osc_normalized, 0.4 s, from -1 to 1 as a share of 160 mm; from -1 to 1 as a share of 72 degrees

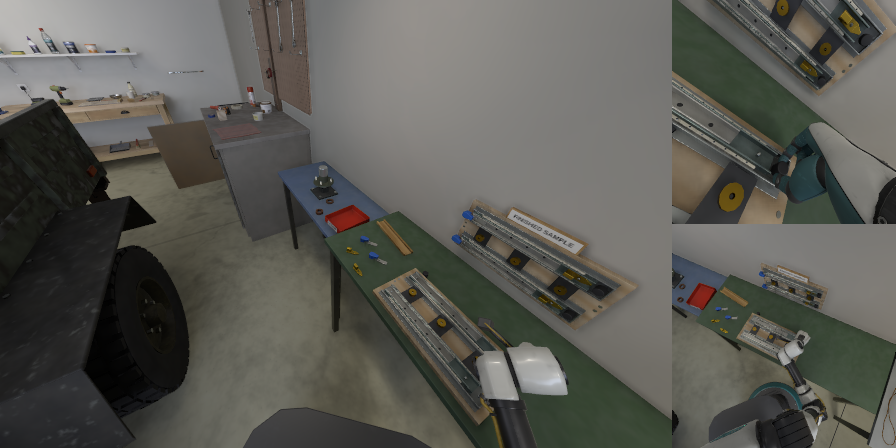R 367 -381 38, 1 0 -100, 65 -76 0, 5, tips 14 32 124, 16 60 124, 6 45 63, -10 43 56, -22 42 51. Base. Camera 69 17 698, 75 16 -64, 20 -98 0

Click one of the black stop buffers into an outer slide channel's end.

[0.004, -0.006, 0.062, 0.000, 0.000, 0.000, 1.00, 0.000, 0.000, 0.000, 0.000, 0.000, 0.000, 0.000, 0.000, 0.000, 0.000, 0.000, 0.000, 0.000, 0.000, 0.000, 0.000, 0.000, 0.000]
